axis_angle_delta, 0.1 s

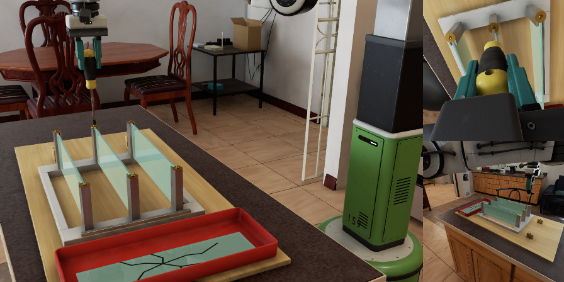R 871 -118 304, 0 -1 -100, -100 3 0, 31. Base. Camera 1110 1123 551, -40 -85 -35, -90 43 1

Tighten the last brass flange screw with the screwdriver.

position: 0.0 0.0 0.5; rotation: -0.02 0.01 1.00 20.7; gripper: 2.2
base: 0.0 0.0 0.0
